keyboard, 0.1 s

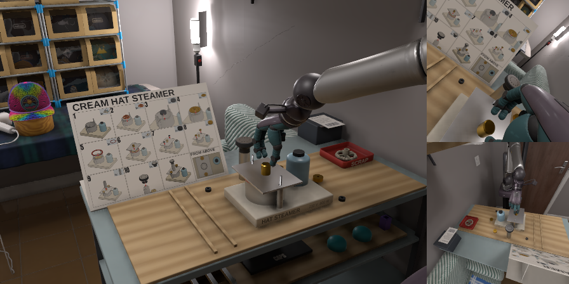R 126 436 894, -5 100 4, -44 -5 90, 33, tips 15 23 124, 24 71 125, 6 71 125, -10 40 65, -22 39 59. Base. Camera 586, -1 40 92, 100 2 0

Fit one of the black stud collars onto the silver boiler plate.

> s1
